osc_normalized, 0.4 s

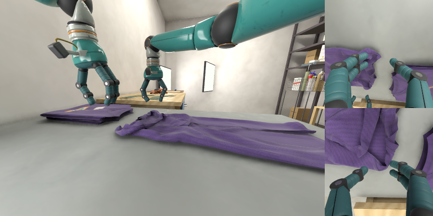R 668 -233 102, 0 -1 -100, 58 82 0, 49, tips 0 -34 146, 12 32 147, -12 33 147. L 540 -16 124, 3 -12 -99, 66 74 -7, 49, tips 0 34 146, 12 -33 147, -12 -33 147. Base. Head -26 12. Camera 180 -41 165, 88 -43 -21, -44 -90 0

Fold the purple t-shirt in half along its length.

[0.054, 0.006, 0.009, -0.016, -0.126, -0.312, 0.21, 0.000, 0.000, 0.000, 0.000, 0.000, 0.000, 0.000, 0.000, 0.000, 0.000, 0.000, 0.000, 0.000, 0.000, 0.000, 0.21, 0.000, 0.000, 0.000, 0.000, 0.000, 0.000, 0.000, 0.000, 0.000, 0.000, 0.000, 0.000, 0.000, 0.000]
